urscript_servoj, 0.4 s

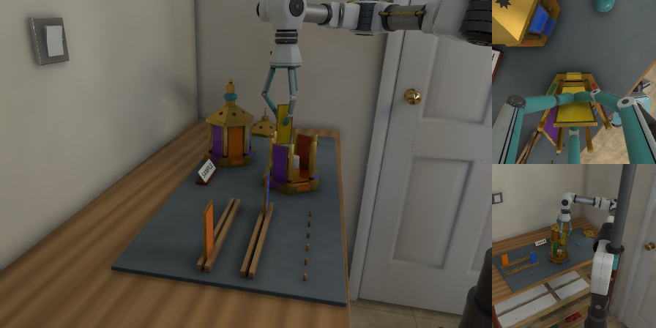R joints 105 95 -101 102 -87 92 46, 373 -499 167, 1 6 -100, -78 63 3, 2, tips 0 -6 198, 5 2 199, -10 6 199. Torso joints 416. Base. Camera 915 326 441, -42 -82 -38, -89 45 2
servoj([1.8283, 1.6624, -1.7663, 1.7879, -1.5268, 1.6071, 0.8083])
rq_move(252)
set_thumb([0.000, -0.006, 0.198])
set_index([0.005, 0.002, 0.199])
set_middle([-0.010, 0.006, 0.199])
set_torso([0.416])
set_base([0.000, 0.000, 0.0000])

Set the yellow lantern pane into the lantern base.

servoj([1.7309, 1.6518, -1.8345, 1.8088, -1.5569, 1.4366, 0.8347])
rq_move(255)
set_thumb([0.000, -0.001, 0.196])
set_index([-0.002, -0.001, 0.196])
set_middle([-0.001, 0.001, 0.196])
